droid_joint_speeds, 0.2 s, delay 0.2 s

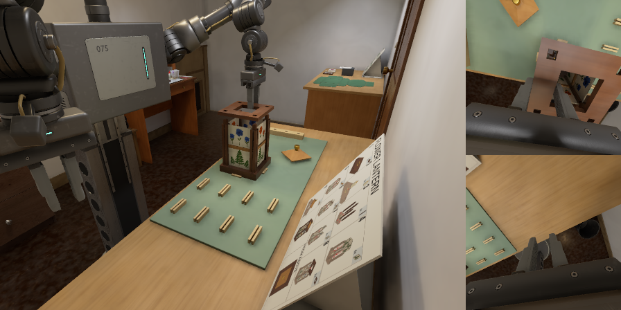R joints 131 48 -127 107 -78 24 -27, 490 -390 1086, 0 0 -100, -18 -98 0, 22. L joints 128 42 -123 128 -68 18 -4, 427 294 1048, 0 0 -100, 8 -100 0, 37. Torso joints 746. Base. Camera 866 -509 1312, -49 74 -46, 84 55 -1

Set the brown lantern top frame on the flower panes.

[0.00, -0.01, 0.01, 0.01, 0.00, 0.00, 0.02, 0.80, -0.20, 0.00, -0.04, 0.01, 0.06, -0.22, 0.00, 1.00, 0.000, 0.000, 0.000, 0.00]
